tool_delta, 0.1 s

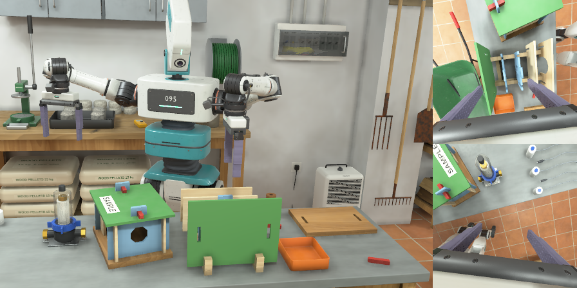R -563 481 1696, 0 100 0, -97 0 23, 128. L 67 473 1387, 0 100 0, -16 0 99, 128. Base. Camera 1592, 1 28 96, 100 -4 0

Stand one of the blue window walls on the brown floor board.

R500500500 L500500505 B500500500
